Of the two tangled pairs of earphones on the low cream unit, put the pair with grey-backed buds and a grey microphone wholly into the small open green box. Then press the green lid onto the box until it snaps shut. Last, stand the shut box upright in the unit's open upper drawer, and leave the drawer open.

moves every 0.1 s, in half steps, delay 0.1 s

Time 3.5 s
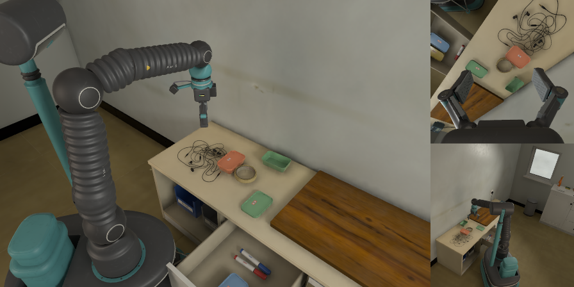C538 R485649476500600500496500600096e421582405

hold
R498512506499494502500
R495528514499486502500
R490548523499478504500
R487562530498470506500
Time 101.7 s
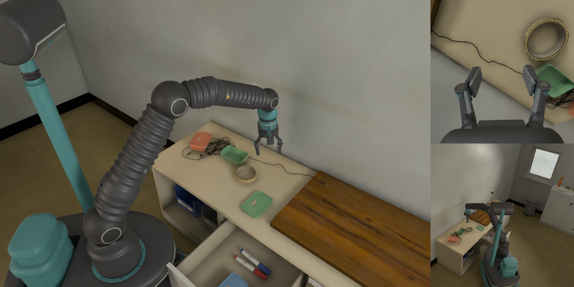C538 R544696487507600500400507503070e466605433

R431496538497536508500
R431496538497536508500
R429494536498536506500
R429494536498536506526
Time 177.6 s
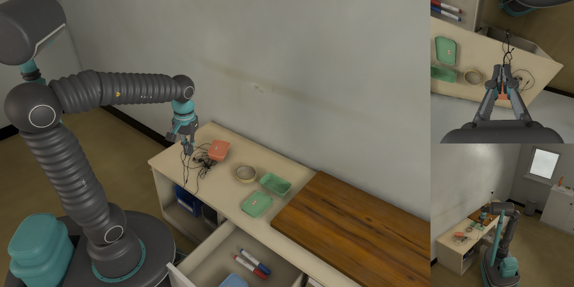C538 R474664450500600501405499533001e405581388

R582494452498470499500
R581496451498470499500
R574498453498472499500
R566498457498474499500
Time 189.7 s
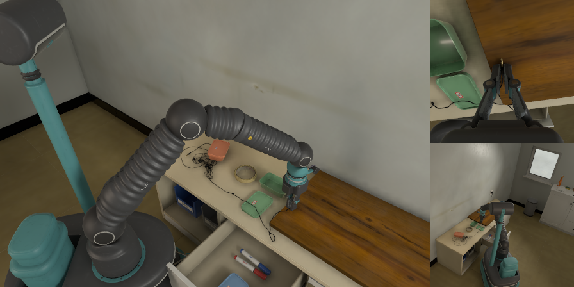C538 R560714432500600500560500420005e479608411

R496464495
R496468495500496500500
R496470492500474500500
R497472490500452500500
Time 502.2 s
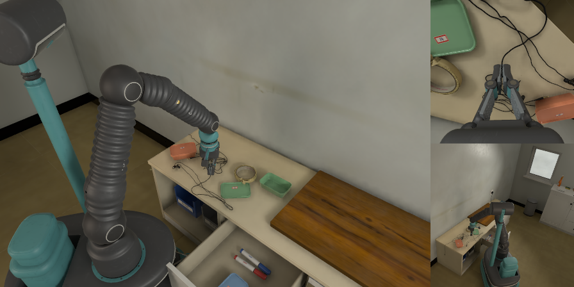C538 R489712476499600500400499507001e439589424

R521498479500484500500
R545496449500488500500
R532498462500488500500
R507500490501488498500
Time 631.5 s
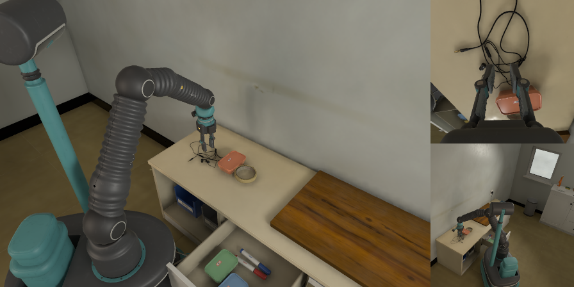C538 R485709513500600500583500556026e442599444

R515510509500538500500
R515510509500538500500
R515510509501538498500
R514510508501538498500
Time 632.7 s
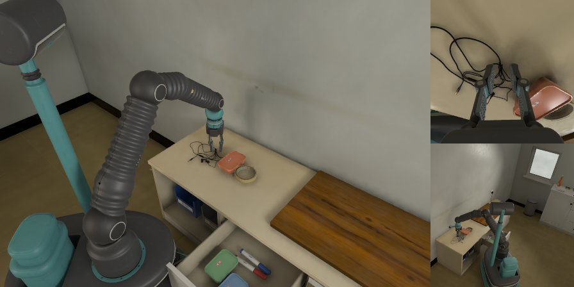C538 R493715518500600500599500487026e448605450

R500516500
R500510500
hold
R500504500500500500474
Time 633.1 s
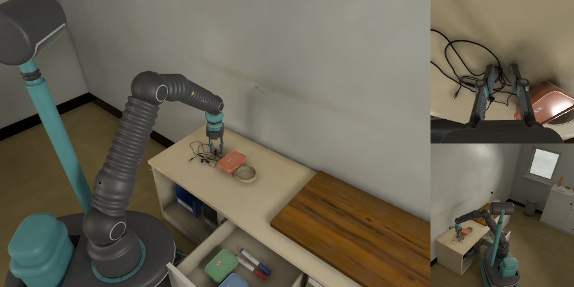C538 R493718518500600500599500486026e449606451

hold
hold
hold
R501502498500500500500
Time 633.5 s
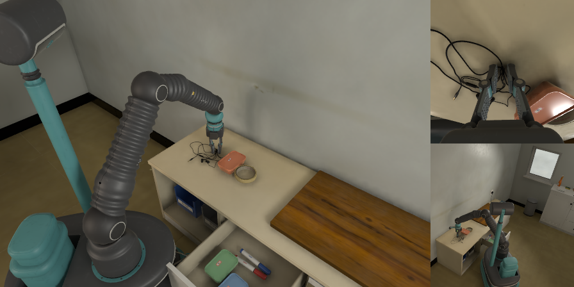C538 R493718518500600500599500486008e449606451

hold
R500502500
hold
hold
R498498503500490500500
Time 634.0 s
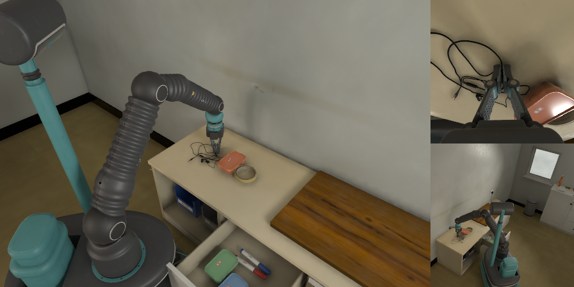C538 R493718518500600500599500486002e449606451

R497494508500482500500
R496488512500472500500
R496486515500468500500
R492486517500464500500
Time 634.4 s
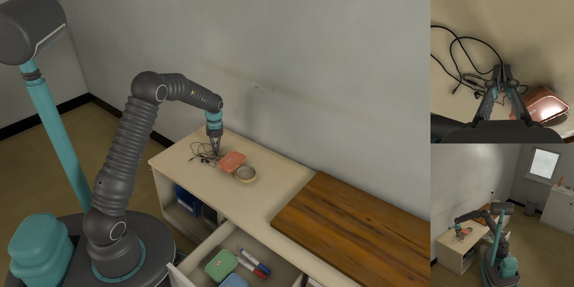C538 R492717520500600500600500502002e449606452

R491488515500464500500
R489490514500464500500
R490494513500464500500
R489498511500464500500
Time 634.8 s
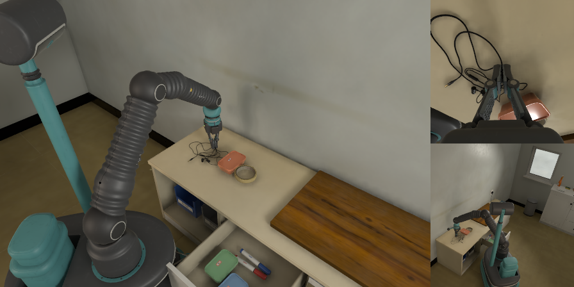C538 R490715523500600500596500527002e448606452

R487498510500464500500
R486498512500464500500
R486498512502464501500
R486500512502464501500
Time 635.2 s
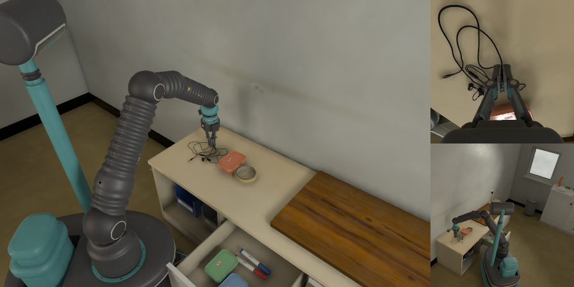C538 R488714526500600500586500552002e446607454

R487500510500464500500
R485500509500464500500
R487500507500464500500
R485502506500464500500
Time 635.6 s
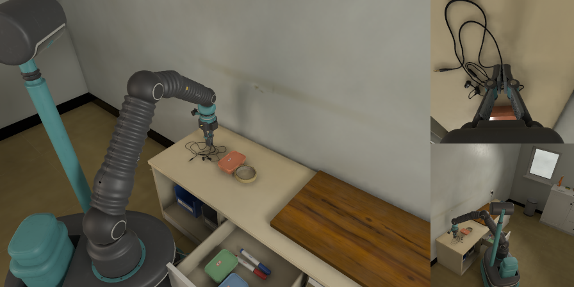C538 R485715528500600500569500572002e445607455

R486506505500464500500
R486508502500464500500
R487508497500466500500
R487508497500466500500
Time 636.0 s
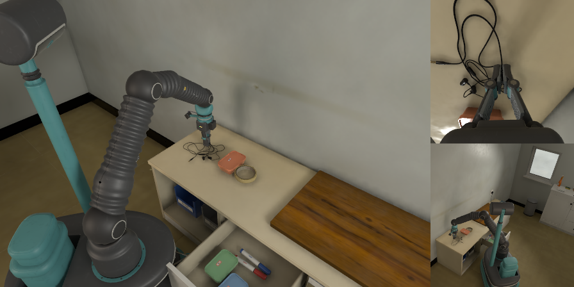C538 R482716528500600500548500588002e444607455

R488508496500468500500
R490508497500474500500
R492504497500480500514
hold
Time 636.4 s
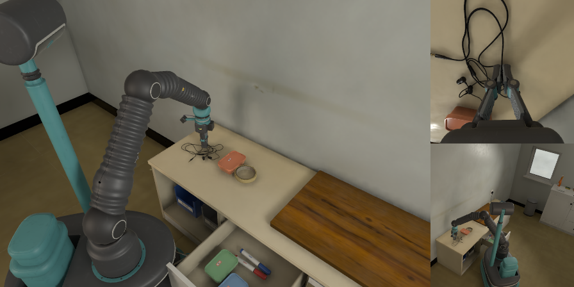C538 R480718528500600500528500596002e443607456

R500500500500496500500
hold
R500498500
R500486500
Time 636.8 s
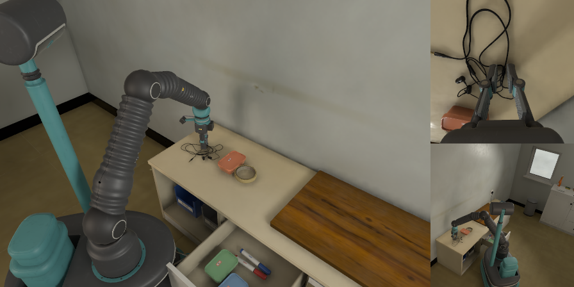C538 R479718528500600500525500597016e443607456

R500476500
R500470500
R498470499
R500466500
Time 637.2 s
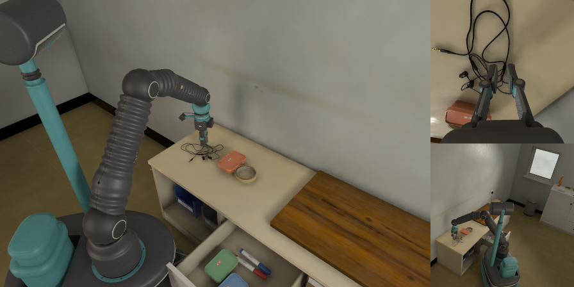C538 R479713528500600500525500597016e442605454

R500462500
R500458500
R500460500
R500474500
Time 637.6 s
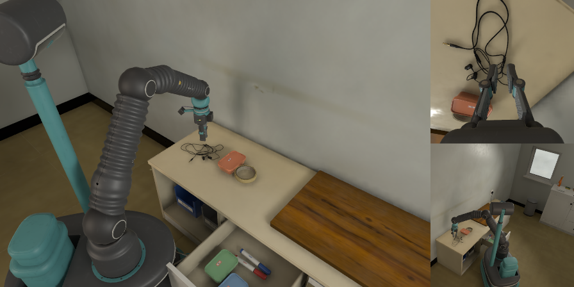C538 R479705528500600500525500597016e441603451

hold
hold
R500506487500492500510
R498512473500484500500
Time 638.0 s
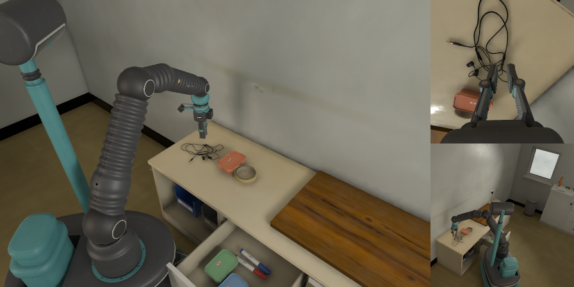C538 R479703528500600500525500597016e440602450

R498518460500476500500
R497524455500470500500
R498524450500466500500
R496526449500466500500
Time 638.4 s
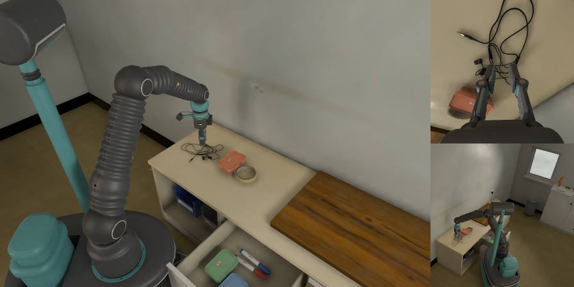C538 R479707519500600500506500600026e440600447

R498524450500468500500
R498522453500470500500
R498516463500476500500
R498512473500482500500
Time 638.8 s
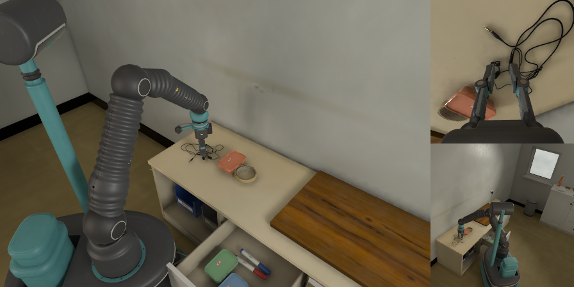C538 R478712509500600500483500599026e439597442

R498508486
R499504494
R498510499
R500518500
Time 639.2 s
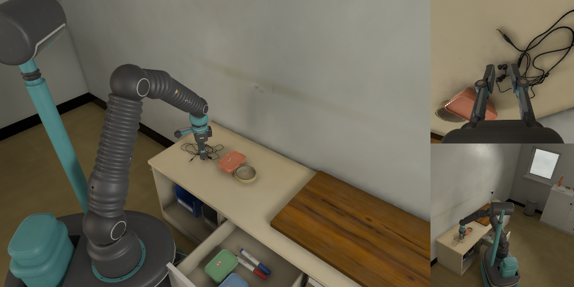C538 R478714507500600501477499597026e439596441

R500524500
R500522500
R500512500500498500500
hold
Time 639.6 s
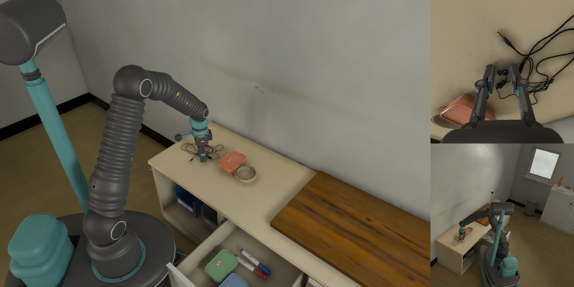C538 R478718507500600500477500597026e440597443

R500500500500500500500
R500500500500500500474
hold
hold
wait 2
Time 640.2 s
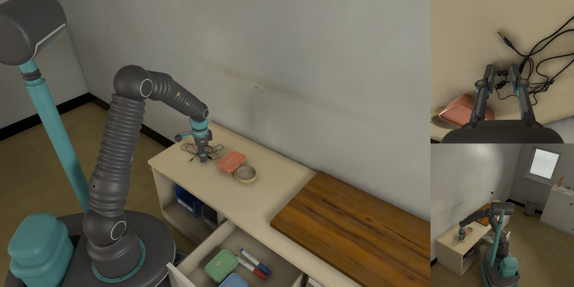C538 R478718507500600500477500597024e441598443

hold
hold
hold
R506484502500494500500
R514468505500486500500
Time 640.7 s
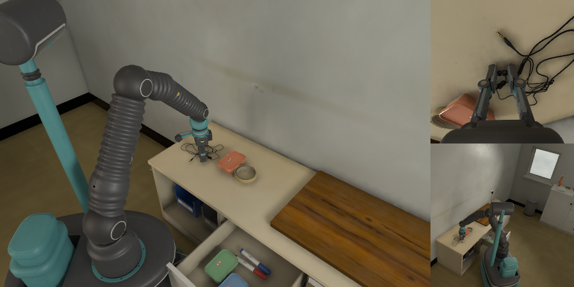C538 R478718507500600500477500597018e441598443

R520466507500480500500
R522474507500476500500
R525484507500470500500
R528492509500466500500
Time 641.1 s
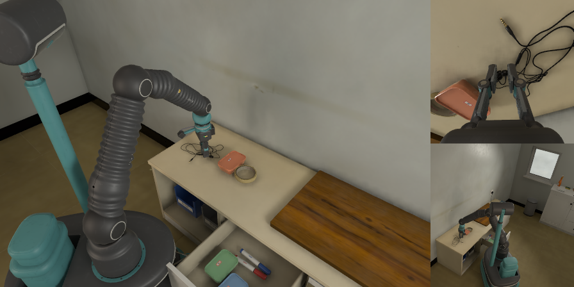C538 R481712508500600500464500593018e441597442

R528498509500462500500
R530500510500462500500
R531500509500462500500
R531500509500462500500
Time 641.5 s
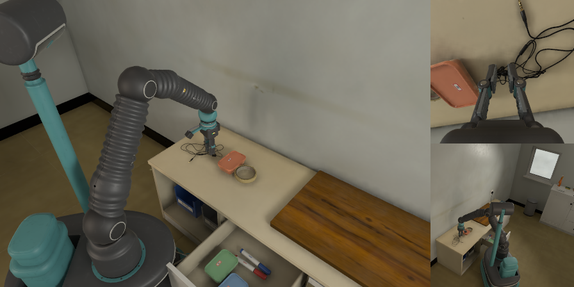C538 R488711510500600500441500580018e444599443

R528500509501462498500
R528502509500464497500
R525500507500468497500
R519504505500474500500
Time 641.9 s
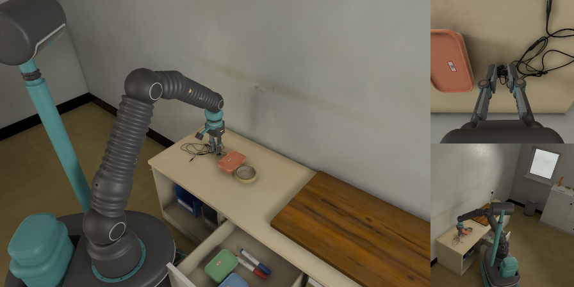C538 R494712512500600500421500561018e447601445

R513514503500482500500
R507522500500488500500
R503516500
R501506498
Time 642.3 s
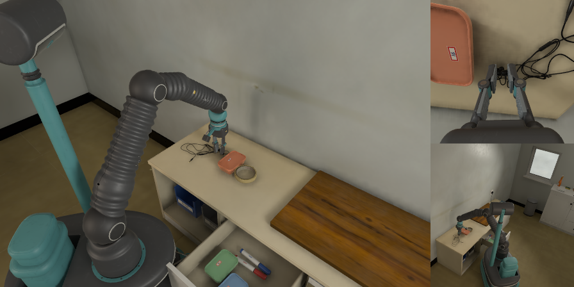C538 R497714513500600500413500549018e450603447

hold
hold
R502486501
R506472502
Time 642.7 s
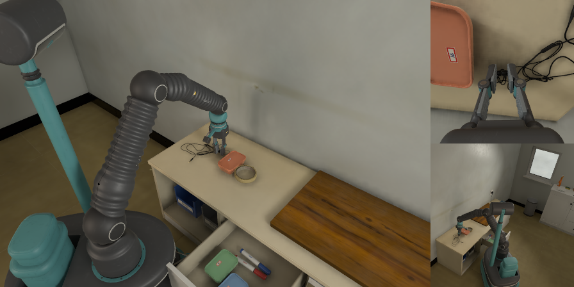C538 R497715512500600500412500548018e450604447

R506464502
R506466502
R506466502
R506468502
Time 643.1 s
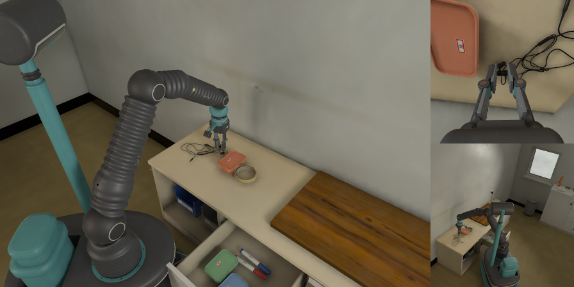C538 R498708513500600500412500548018e449602445

R506468502
R506468502
R506466502
R504470501
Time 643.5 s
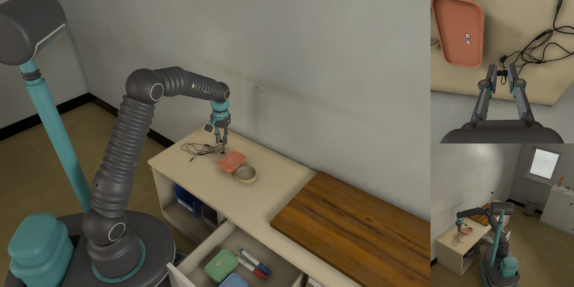C538 R500701513500600500412500548018e448601444

R504480501
hold
hold
hold
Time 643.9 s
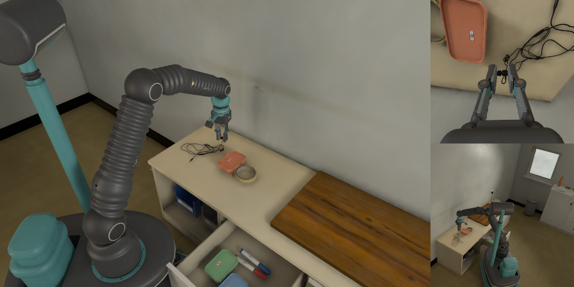C538 R500698514500600500412500548018e448600443

hold
hold
hold
hold
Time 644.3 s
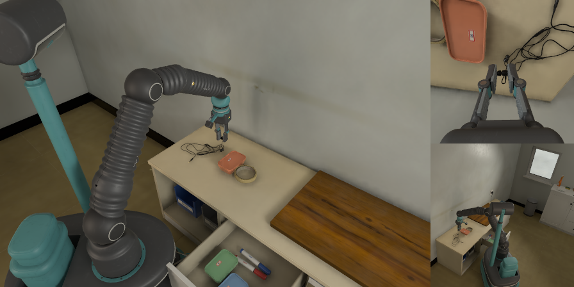C538 R500698514500600500412500548018e448600443

hold
hold
hold
R507510518
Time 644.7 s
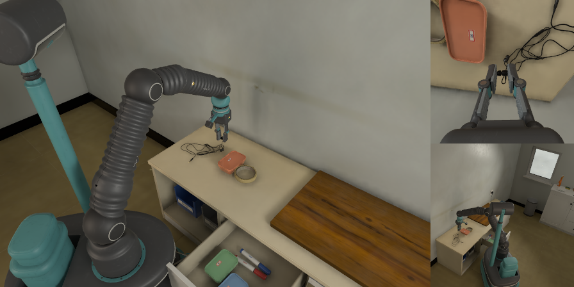C538 R500698514500600500412500548018e448600443

R515520537
R519528545
R519526545
R519526545
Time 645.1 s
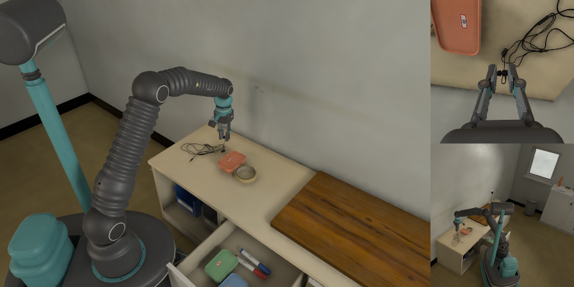C538 R503702521500600500413500548018e451605448

R520526543
R522530530
R526534512
R523532490
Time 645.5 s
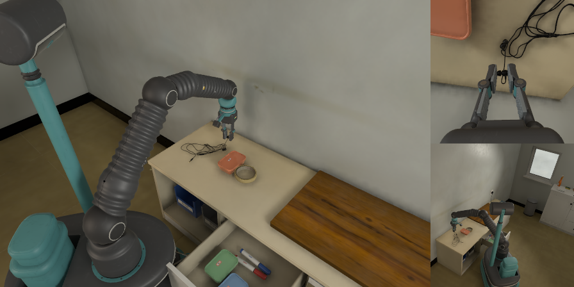C538 R508708528500600500412500548018e455613455

R517526475500498500500
R504518462495500504500
R490514460491502505500
R479508459487504507500
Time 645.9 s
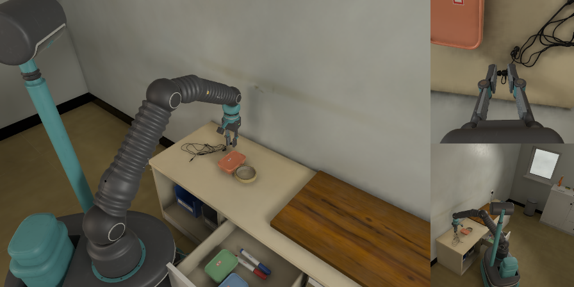C538 R510713522498600498412500548018e458614455

R475504461487504507500
R472504461487504507500
R470504464487502507500
R468504470487500507500
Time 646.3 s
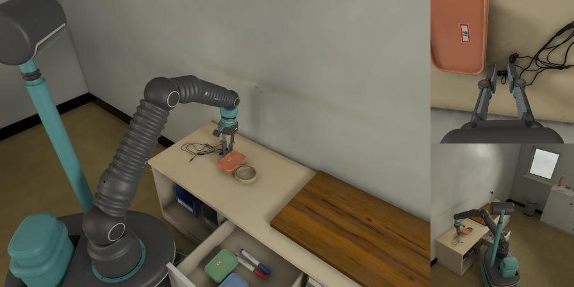C538 R505715514493599489414500551018e457612453

R467504477487500507500
R469504481487500507500
R471506485490500507500
R478512493494500505500
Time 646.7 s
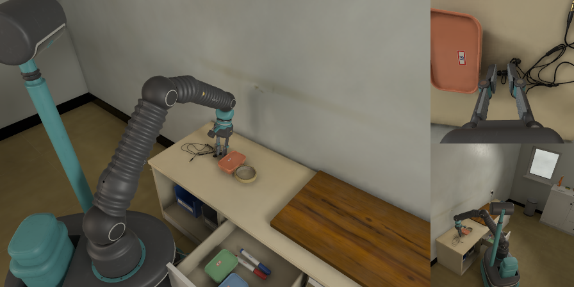C538 R498716510488597480414500551018e455611453

R484516498
R491516498
hold
hold
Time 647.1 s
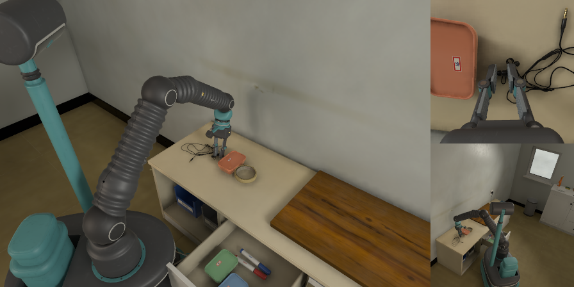C538 R496716509487597478414500551018e455611454

hold
R497502500502500497500
R499492502506500495500
R504486508510500493500
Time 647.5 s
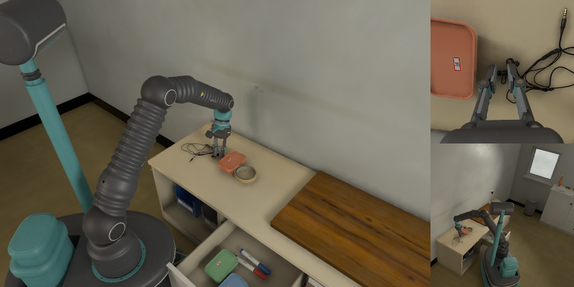C538 R496716509488597479414500551018e455611454

R511486516515500491500
R516494522517500491500
R517498523519500489500
R517502523519500489500
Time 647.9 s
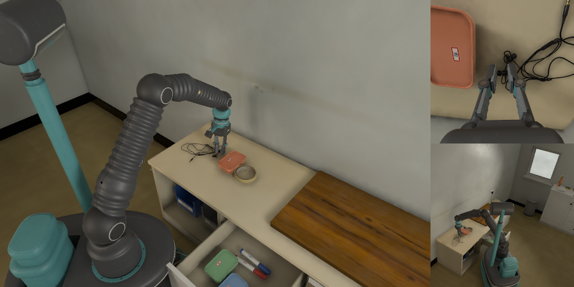C538 R498714513494599490414500551018e453608451

R516502522517500491500
R511506516512500494500
R504508508
R500508503
